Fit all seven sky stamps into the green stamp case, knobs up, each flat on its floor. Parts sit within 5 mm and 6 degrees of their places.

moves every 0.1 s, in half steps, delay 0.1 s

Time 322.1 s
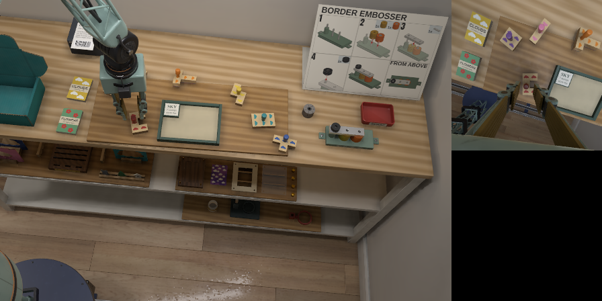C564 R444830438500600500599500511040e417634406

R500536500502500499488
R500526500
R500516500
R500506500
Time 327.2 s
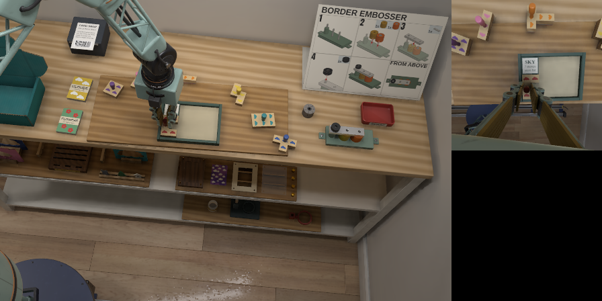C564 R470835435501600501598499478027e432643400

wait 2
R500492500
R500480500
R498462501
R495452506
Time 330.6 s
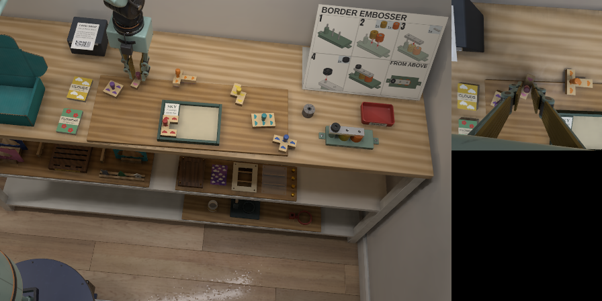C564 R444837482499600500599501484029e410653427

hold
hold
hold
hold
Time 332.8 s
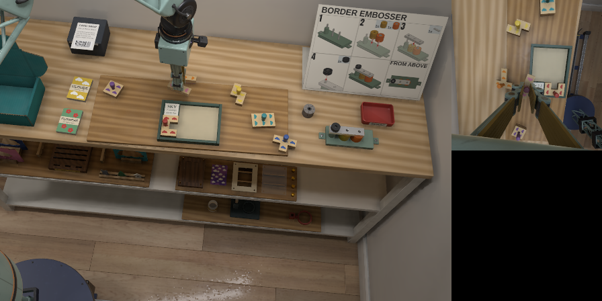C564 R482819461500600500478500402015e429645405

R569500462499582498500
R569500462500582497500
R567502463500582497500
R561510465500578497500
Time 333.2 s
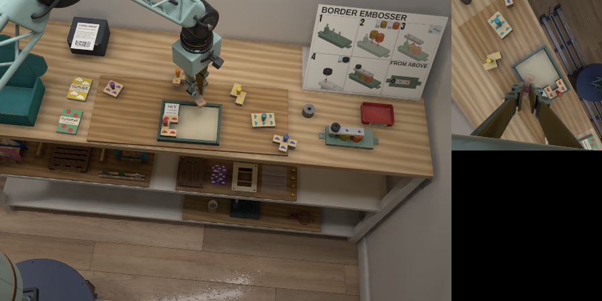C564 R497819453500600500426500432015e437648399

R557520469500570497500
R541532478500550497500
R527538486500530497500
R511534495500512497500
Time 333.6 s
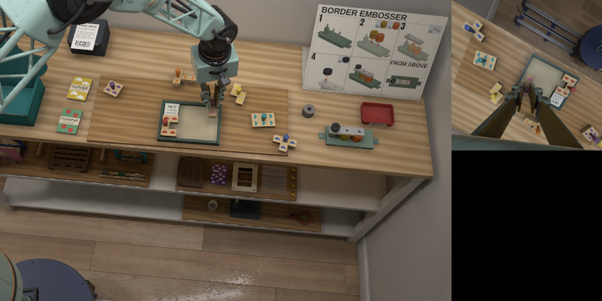C564 R508823446500600500403500476015e445653395

R502522499
R498508501
R498504501
hold
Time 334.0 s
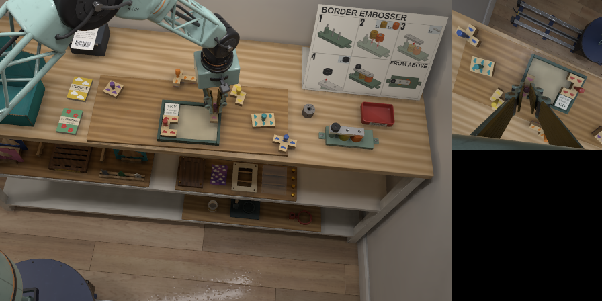C564 R509828446501600501402501481015e447656396

hold
hold
R500502500
R499506498
R499510498
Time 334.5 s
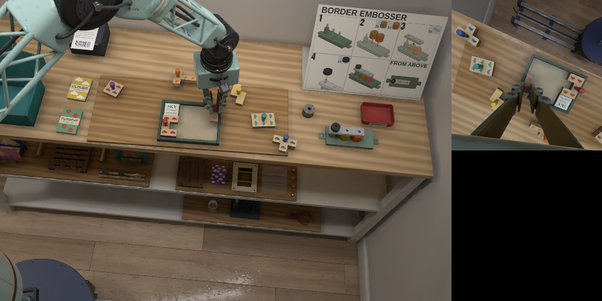C564 R509829446501600501402501481015e447656396

R499512498
R500512500
R502512499
R502510499499500498500
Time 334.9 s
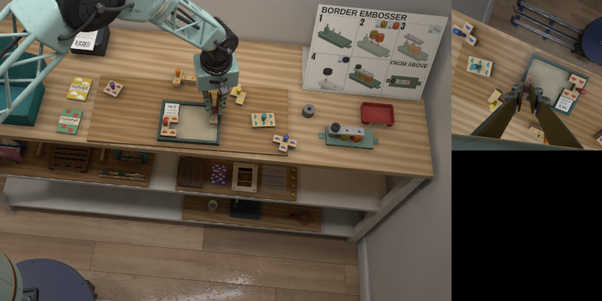C564 R509831446501600501402501481015e447658397

R500510500
R498510501
R500510500
R500508500
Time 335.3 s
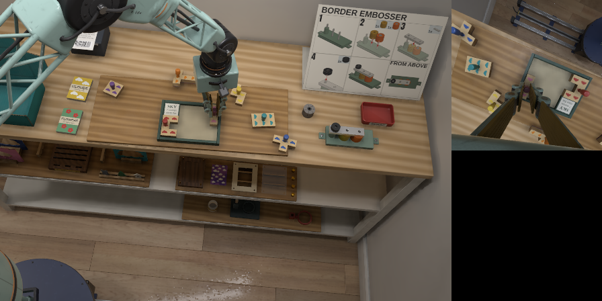C564 R509834445502600500402502481015e448659397

R500506500
R500504500
hold
hold
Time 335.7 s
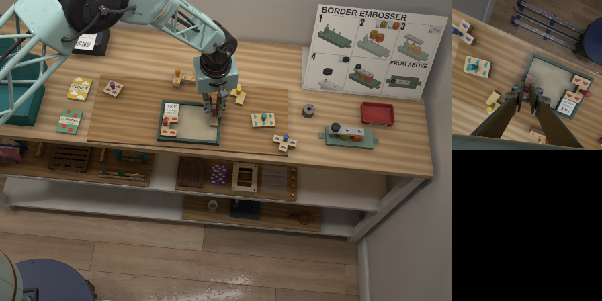C564 R509835445502600500402502481015e448660398

R500500500500500500512
hold
hold
hold
hold
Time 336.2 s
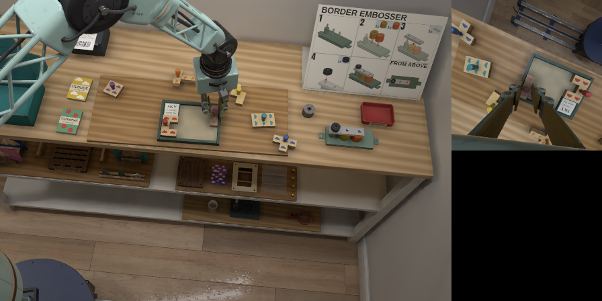C564 R509835445502600500402502481028e448660398

hold
R500492500
R500480500
R502462499
R507450500500496500500
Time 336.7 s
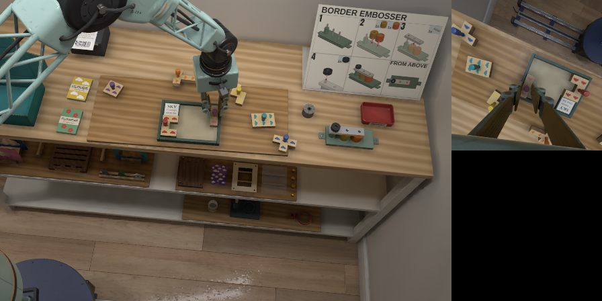C564 R509832445502600500402502481028e448659397

R529456499498484501500
R553472498500468503513
R580490499500452503500
R598496496500442503500
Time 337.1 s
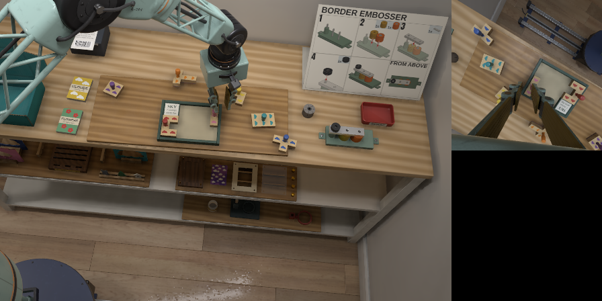C564 R517824445501600500406501465028e448656394

R604502496498438501500
R605506495500436500500
R599510497502440499500
R592516498503446498500
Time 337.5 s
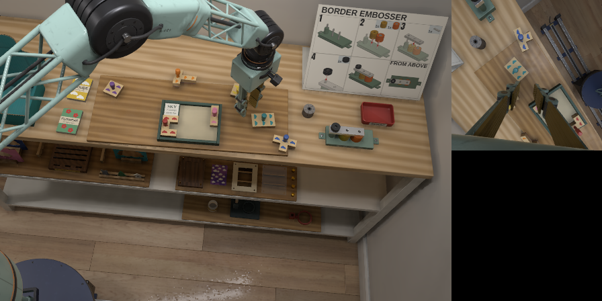C564 R538824444499600499431498428041e458669392

R568518498502460496500
R540514498502476496500
R517508500
hold
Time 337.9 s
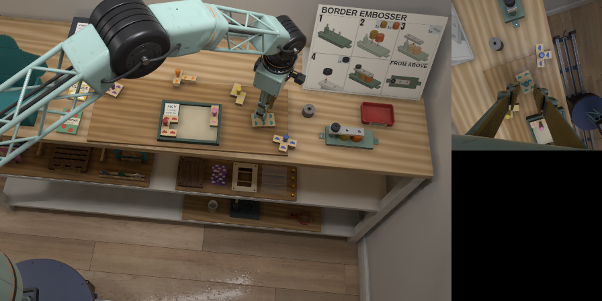C564 R550827444498600500451499413041e465682390

hold
R500498500500500497500
hold
R500504500
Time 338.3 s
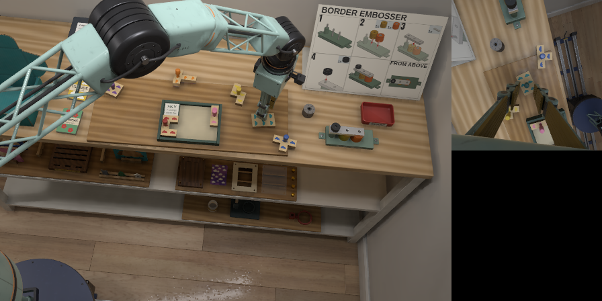C564 R551827444500600500452500412041e465681390

R501510502
R501522502
R503532500
R502538499
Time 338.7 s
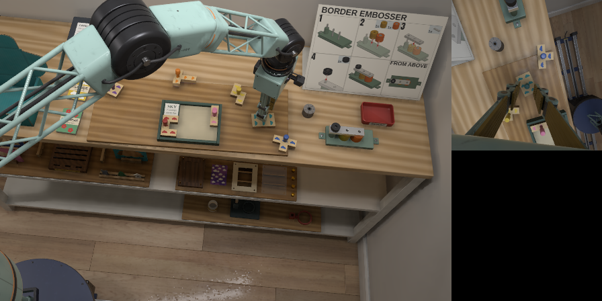C564 R551829444500600500452500412041e466683390

R500538500500500500488
R500528500
R500516500
hold
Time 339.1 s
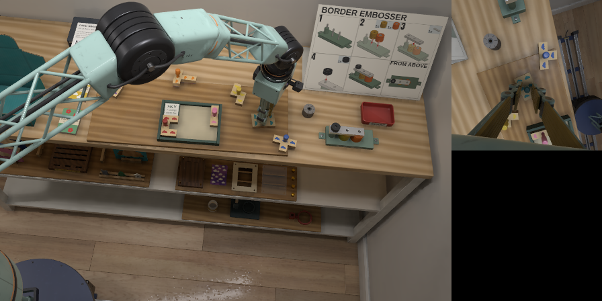C564 R551837444499600500452499412029e467688391

hold
hold
R500500500502500499480
hold
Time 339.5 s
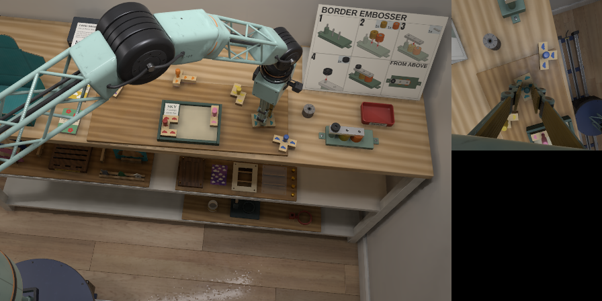C564 R551837444500600500452500412029e467688391

R500500500500500500500
hold
hold
hold
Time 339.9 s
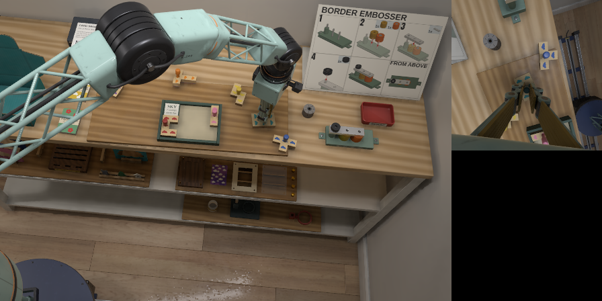C564 R551837444500600500452500412015e467688391

R500490500
R497476500500498500500
R487452499500492500500
R471436501500482500500
R441430503498462501500
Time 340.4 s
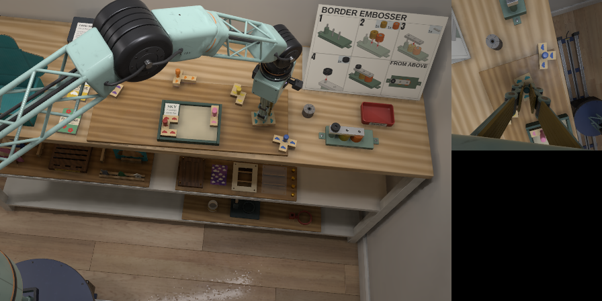C564 R550833444500600501454501411015e466683390

R415438505498444501500
R395462505497434502500
R386482506496428505500
R381496507496424505500
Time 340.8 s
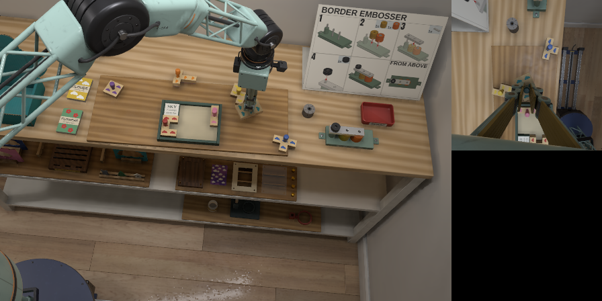C564 R534820445502600501488502401015e455663391

R381498507496424505500
R383500506498424504500
R384502507498426504500
R389510507497430507500
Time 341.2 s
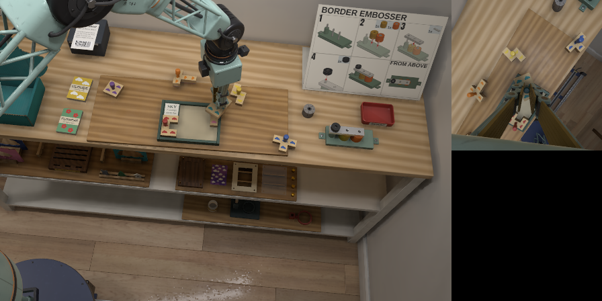C564 R510820446502600501542500409015e444650394

R399518504499436506500
R428534503499452506500
R457540502498472504500
R482536503498488504500
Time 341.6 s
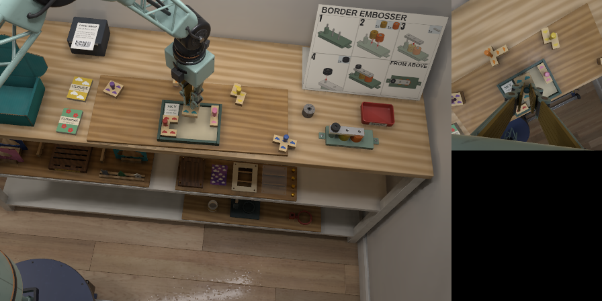C564 R489823447501600501578500437015e436645398

R496524501
R500508500
R500504500
hold
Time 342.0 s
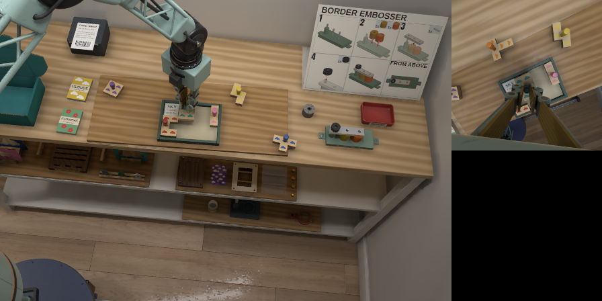C564 R487829447499600500581501441015e437648401

hold
hold
R500502500
R500506500
R500510500
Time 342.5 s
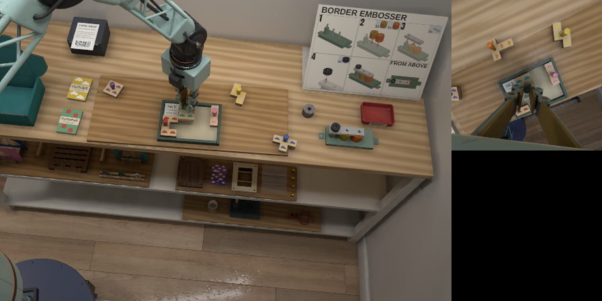C564 R487829447499600500581501441015e437649401

R500510500
R500510500502500499500
R500510500
R500510500
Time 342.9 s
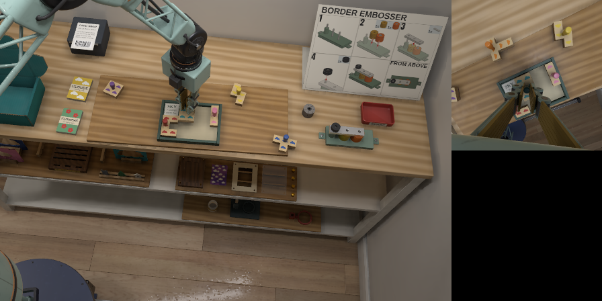C564 R487831447499600500581501441015e437650401

R500510500
R500510500
R500510500
R500510500
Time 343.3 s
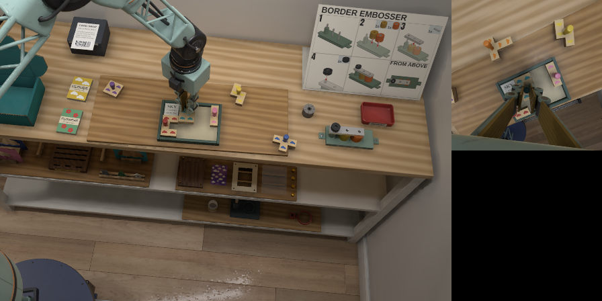C564 R487834447499600500581501441015e438651402

R500508500
hold
hold
hold
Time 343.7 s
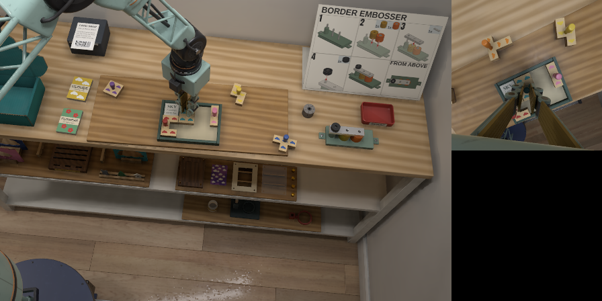C564 R487835447500600500581501441015e439652402

R500500500500500500512
hold
hold
hold
hold
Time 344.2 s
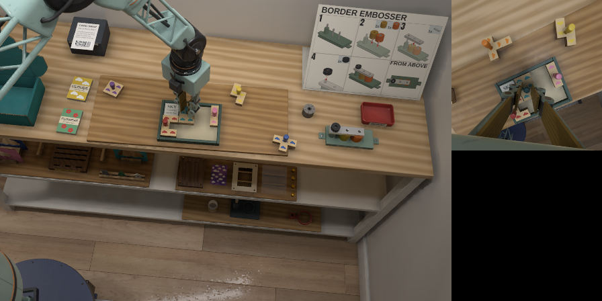C564 R487835447500600500581501441027e439652402

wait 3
R498492501
R497480500
R497460500500498500500
R494450502500496500500
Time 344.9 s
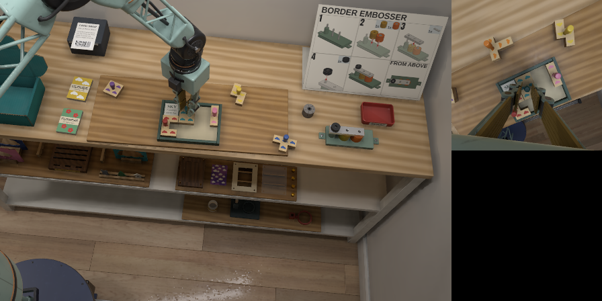C564 R486832447500600500581501441027e438651402

R474454512500488500500
R447470519498480501513
R420486529498468501500
R404496535498462501500
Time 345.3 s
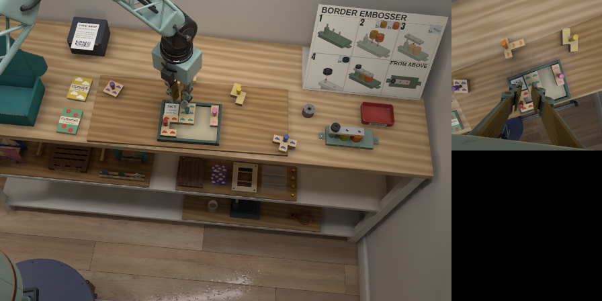C564 R479824450500600501587500451032e432644401

R397500538500458500500
R395500539500458500500
R394498537500456503500
R393502540500456503500
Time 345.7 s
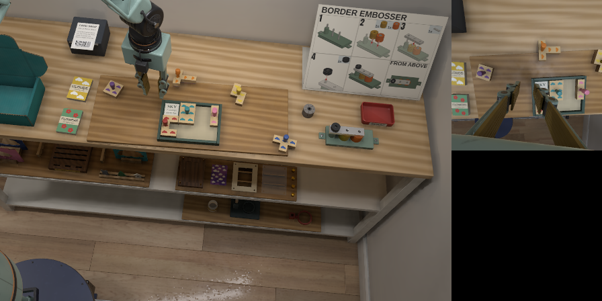C564 R457824458501600501598499479040e419639408

R395502539500458503500
R394500537500458503500
R400506536500460503500
R410512533500464503500
